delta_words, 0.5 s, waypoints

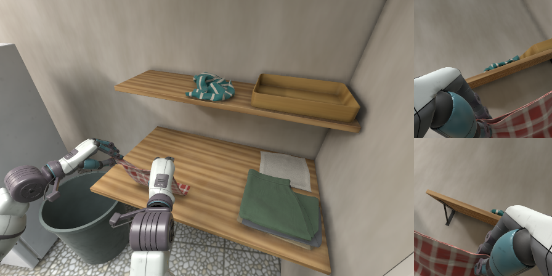R -138 481 488, -9 64 76, 14 -75 65, 0, tips 21 47 155, 30 65 156, 5 62 154. L -326 481 554, 57 63 53, -29 76 -58, 0, tips 22 -46 154, 31 -64 155, 6 -61 154. Base. Camera 1504, 1 57 82, 100 -2 0

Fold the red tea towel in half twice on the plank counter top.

R up 75 away 5 tipnear 10 tipleft 3 open 1t502523492i499484494m501496498 L up 75 away 5 tipnear 10 tipleft 3t502478492i498515494m501505498 B500500500
